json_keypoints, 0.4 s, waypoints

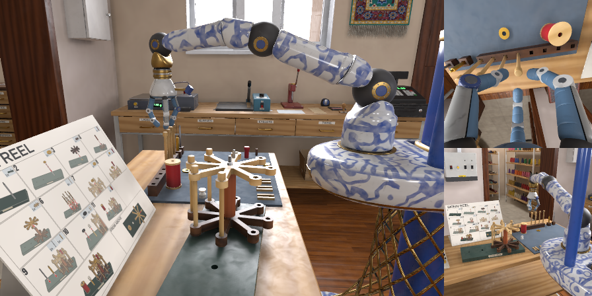R 687 -100 192, 0 0 -100, 62 78 0, 35, tips 0 -26 146, 22 12 146, -22 13 146. Base. Camera 419 904 405, 7 -96 -28, -100 -7 0
{"arm": {"points": [686.8, -99.9, 311.9, 670.0, -122.0, 192.0, 704.2, -79.0, 191.9], "thumb": [0.0, -25.5, 146.1], "index": [21.8, 12.4, 146.2], "middle": [-22.4, 12.5, 146.4]}, "base": [0.0, 0.0, 0.000]}

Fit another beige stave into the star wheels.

{"arm": {"points": [687.5, -99.2, 281.9, 675.1, -116.0, 161.9, 700.9, -83.6, 161.8], "thumb": [0.0, -18.6, 146.1], "index": [15.2, 9.1, 146.2], "middle": [-15.8, 9.2, 146.4]}, "base": [0.1, 0.0, 0.000]}
